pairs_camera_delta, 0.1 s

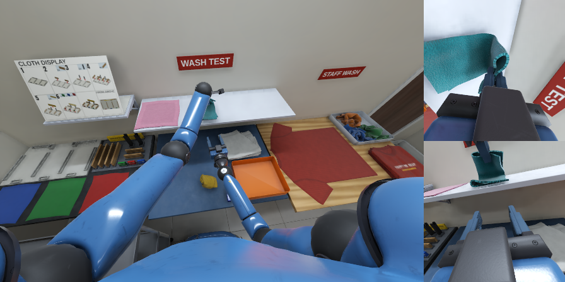R 13 -14 835, -24 -79 57, 97 -19 14, 62. L -39 -255 853, -1 -13 99, -1 -99 -13, 7. Base. Head -6 52. Camera 1761, 0 -62 -79

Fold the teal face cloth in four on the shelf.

R: position x=+0 y=+0 z=+0 | L: position x=+1 y=+6 z=+1 rotation rx=+0.5 ry=+0.0 rz=+0.0 grip=-6 | base forward=+0 left=+0 turn_left=+0.0 | head pan=+0.1 tilt=+0.1
